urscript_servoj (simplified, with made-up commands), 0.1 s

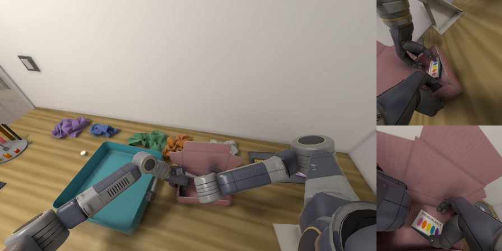R joints 37 69 -120 114 27 -95 127, 394 -157 71, 0 1 -100, 81 -59 0, 61, tips 15 9 124, 24 84 125, 7 85 126, -10 40 66, -22 39 60. L joints 27 46 -85 81 73 -59 -57, 422 -36 32, 10 -2 -100, 17 99 -1, 5, tips 13 -34 123, 23 -54 125, 7 -55 125, -10 -43 56, -22 -42 51. Torso joints 632. Base. Head -10 43. Camera 115 -15 698, 71 -13 -69, -18 -98 0
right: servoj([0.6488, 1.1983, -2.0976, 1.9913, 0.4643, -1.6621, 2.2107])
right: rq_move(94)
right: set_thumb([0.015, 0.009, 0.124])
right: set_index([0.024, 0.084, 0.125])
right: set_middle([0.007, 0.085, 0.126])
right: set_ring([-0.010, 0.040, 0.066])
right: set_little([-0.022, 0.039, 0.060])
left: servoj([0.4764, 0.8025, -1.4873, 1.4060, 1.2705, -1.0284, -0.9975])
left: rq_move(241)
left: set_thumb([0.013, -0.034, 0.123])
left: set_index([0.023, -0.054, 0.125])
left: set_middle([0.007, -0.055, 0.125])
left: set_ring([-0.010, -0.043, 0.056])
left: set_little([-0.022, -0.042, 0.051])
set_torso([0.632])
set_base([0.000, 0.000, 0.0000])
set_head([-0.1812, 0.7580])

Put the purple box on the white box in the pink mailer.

right: servoj([0.7537, 1.2301, -2.0883, 2.0948, 0.4930, -1.7286, 2.2406])
right: set_thumb([0.015, 0.008, 0.124])
right: set_ring([-0.010, 0.040, 0.065])
right: set_little([-0.021, 0.039, 0.060])
left: servoj([0.4759, 0.8025, -1.4878, 1.4073, 1.2687, -1.0280, -0.9951])
left: rq_move(255)
left: set_thumb([0.014, -0.043, 0.121])
left: set_index([0.022, -0.050, 0.124])
left: set_middle([0.006, -0.048, 0.122])
left: set_ring([-0.011, -0.043, 0.056])
set_base([0.000, 0.000, 0.0001])
set_head([-0.1825, 0.7583])
